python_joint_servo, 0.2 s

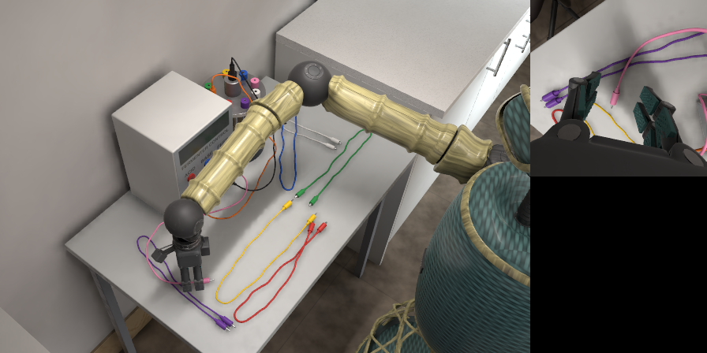R joints 102 11 79 88 -78 -82 -131, 734 169 54, 0 0 -100, 45 -89 0, 66. Torso joints 459. Base. Camera 357 805 1283, 19 -62 -76, -95 -31 2
arm.servo_j([1.783, 0.186, 1.372, 1.536, -1.356, -1.423, -2.292])
arm.gripper.move(0.066)
torso.move(0.459)
base.move(0.000, 0.000, 0.000)

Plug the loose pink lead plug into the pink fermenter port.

arm.servo_j([1.779, 0.185, 1.367, 1.539, -1.360, -1.417, -2.298])
arm.gripper.move(0.026)
